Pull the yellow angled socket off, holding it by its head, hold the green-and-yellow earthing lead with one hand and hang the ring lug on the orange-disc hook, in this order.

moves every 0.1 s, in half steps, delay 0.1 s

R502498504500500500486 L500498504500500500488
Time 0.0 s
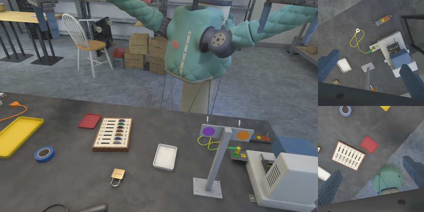C536 R415543404500600500433500574110e423507530 L592534385500600500567500426110e695502455

R512508507502500498500 L496512500500506498500
R527524512504498496472 L489536491498514494476
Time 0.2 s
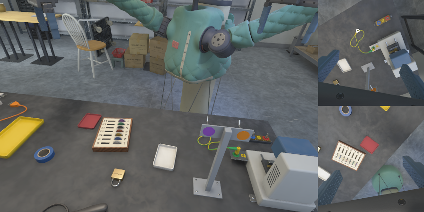C536 R416543404500600500433500574108e423507530 L592534385500600500567500425107e695502455

R539540515509496493500 L481560483499520490500
R547550517511496491487 L475572478501524490488
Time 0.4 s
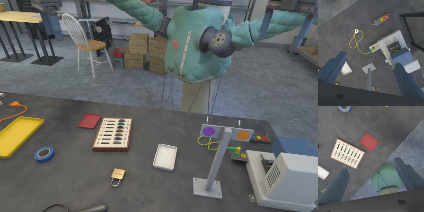C536 R419547406502600502432499574082e423508530 L590539383503600499562498421086e694503453

R555558518511496491500 L474584476501528488500e470520434
R567564522511496489486 L470596474501532486488e463520427
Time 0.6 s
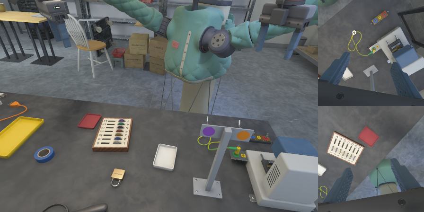C536 R424553407505600507431499573069e421510530 L588548380507600500554496416074e693506447

R572568527513496487500 L468604472501534484500e455524421
R570572527515494487486 L466606470503536484488e451530417
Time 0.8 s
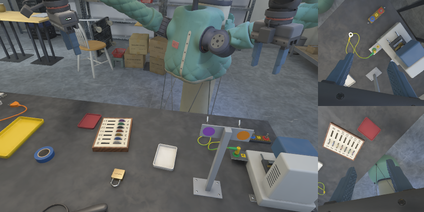C536 R431560409509599511430498572055e420512530 L584558377512599499544494410062e690507441

R571576525515494485500e498542470 L466608470503538484500e445530416
R569576523515494485490e498544470 L466608470503536484500e441528418
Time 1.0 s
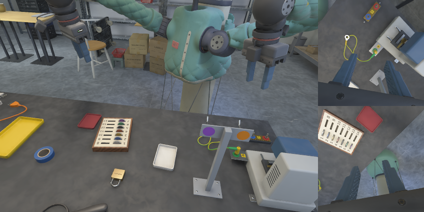C536 R439568411513598516428498570041e419515529 L581570374518598498531493405050e685510434

R563578522513496487500e496550468 L470606472505536484500e439526422
R557580522513496487500e494556466 L472606474507534484500e435524426
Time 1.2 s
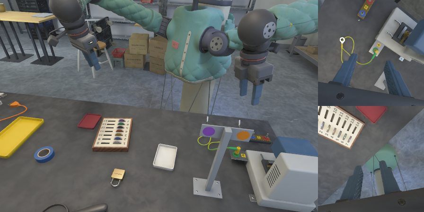C536 R446577413518596522427498568031e418519528 L577582370524597497517493402050e680512426

R551582519513496485500e496562464 L475598478505532486500
R547586517513494485500e499566462 L479590483505528486500
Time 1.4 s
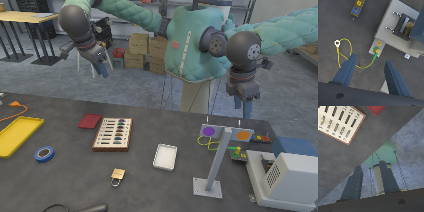C536 R452585415522594527426498567031e417523526 L574593367529596497505495400050e674515419

R541582515513496487500e501566462 L485578485505524488500
R535572514511496489500e500562466 L487566489505522490500
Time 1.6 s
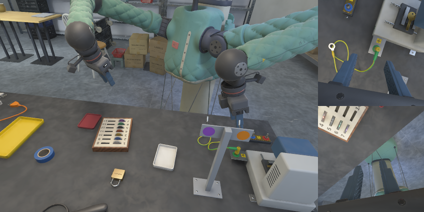C536 R456595416526591532424499565031e416529524 L572603365534594496495497400050e669516414

R529564514509496491500e502556468 L492544495504516494500
R523556512507496490500e504552470 L498518500
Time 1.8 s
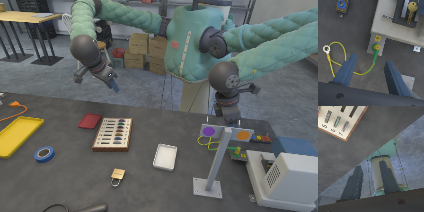C536 R460603417529589536424499564031e415534521 L571610364537593495487500401050e664517410

R517536509504498494500
R508516507
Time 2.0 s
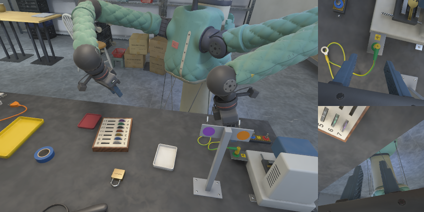C536 R462608418531587538423500563031e415538520 L571611363537593495486500401050e663517409

hold
hold
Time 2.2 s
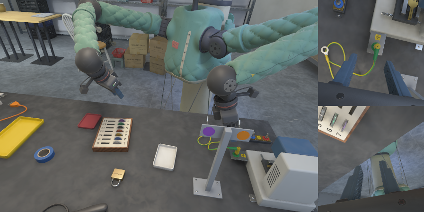C536 R463609418531587538423500563031e415540519 L571611363537593495486500401050e663518409

L500496502
hold
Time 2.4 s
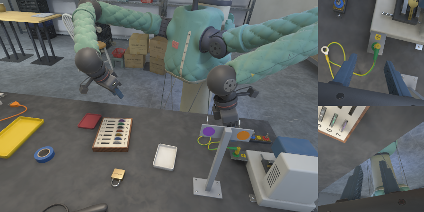C536 R462609418532587538423500564031e414540519 L570611363537593495486500401050e663518409

hold
R502494504 L502492506
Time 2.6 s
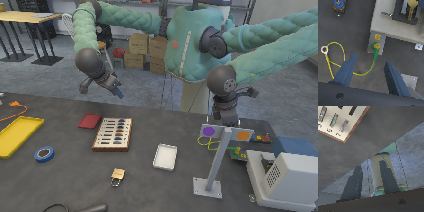C536 R463609418532587538423500563031e415540519 L570611363537593495486500401050e662518409

hold
hold
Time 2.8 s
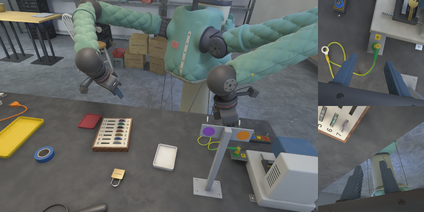C536 R463609418532587538423500563031e415540519 L570611364537593495486500401050e663518409

R500496504
hold
L502498502500500500491
L508506499
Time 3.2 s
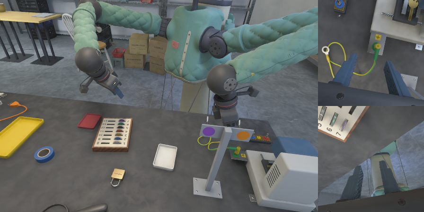C536 R463609418532587538423500563031e414540519 L570611364537593495486500401050e663517409

L514518493498500500484
L521532487
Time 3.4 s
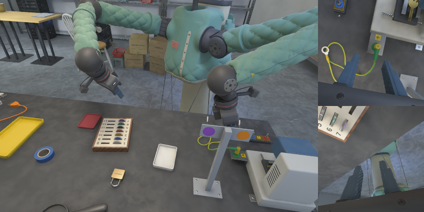C536 R463609418532587538423500563031e414540519 L571612363537593495486500401041e663518409

L523540485
L523540487
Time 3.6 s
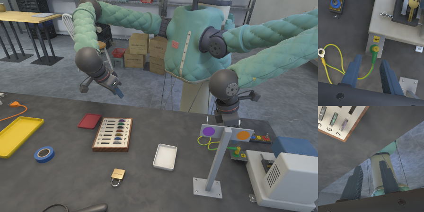C536 R463609418532587538423500563031e414540519 L573615362537593494486500401034e664520409

L523540489
L520536495
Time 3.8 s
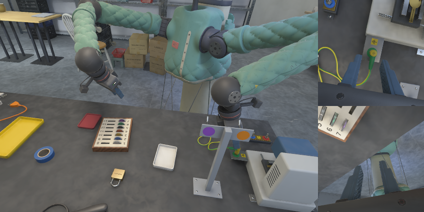C536 R463609418532587538423500563031e414540519 L575620360537593495486500401034e665523408

L518532499
L514526501
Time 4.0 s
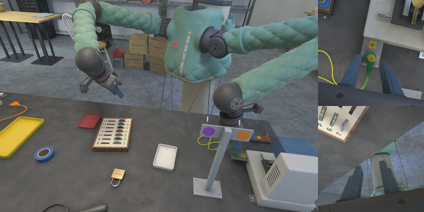C536 R463609418532587538423500563031e414540519 L577624359537593494486500401034e666525407

L510520501
L506510500
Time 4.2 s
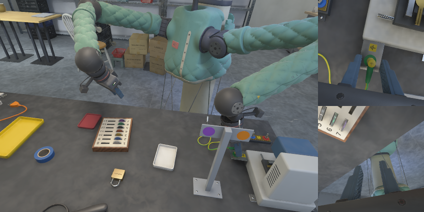C536 R463609418532587538423500563031e414539519 L579628359537593495486500401034e667527407

L504502502500500498500
hold
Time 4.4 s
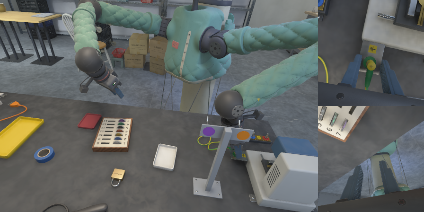C536 R463609418532587538423500563031e414540519 L579629359537593494486500401034e667528407

L502496504500500500466
hold
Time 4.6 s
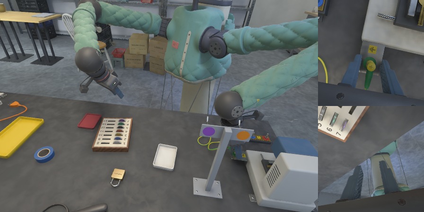C536 R463609418532587538423500563031e414540519 L579630359538593495486500401034e667527407

hold
hold
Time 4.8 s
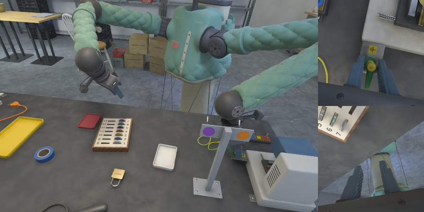C536 R463609418532587538423500563031e414540519 L580630359537593495486500401013e667528407

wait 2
L502492502
L502488502
L500482502
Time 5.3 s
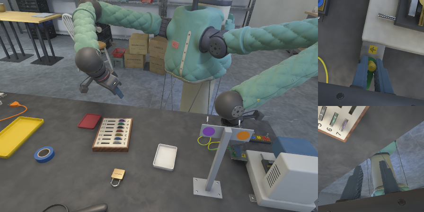C536 R463609418532587538423500563031e414540519 L580630359537593495486500401013e667528407

L500478502
L500472502
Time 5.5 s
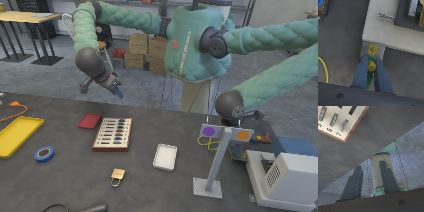C536 R463609418532587538423500564031e414540519 L580630359537593495486500401013e667528407

L500470502
L500468502
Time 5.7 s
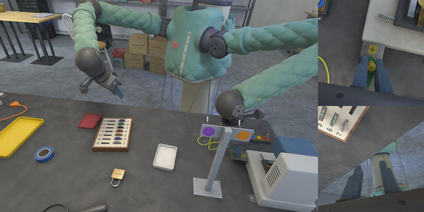C536 R463609418532587538423500563031e414539519 L580628359537593495486500401013e668527407

L502474502
L502474502
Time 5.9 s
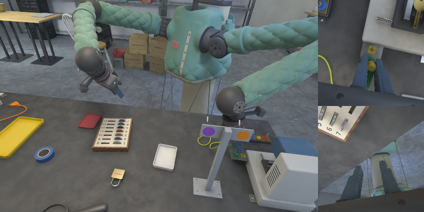C536 R463609418532587538423500563031e414539520 L580625359537593494486500401013e668526408

L500474502
L489474507500498500500
